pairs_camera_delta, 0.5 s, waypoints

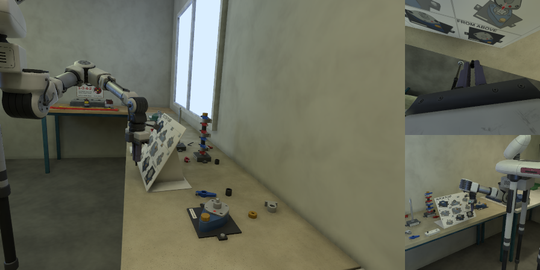R -277 98 1015, -8 97 23, 72 22 -66, 11. Base. Camera 456, 7 -97 -22

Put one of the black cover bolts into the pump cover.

position x=+103 y=+33 z=-117 rotation rx=+2.1 ry=-31.8 rz=-7.8 grip=-10 | base forward=+0 left=+0 turn_left=+0.0
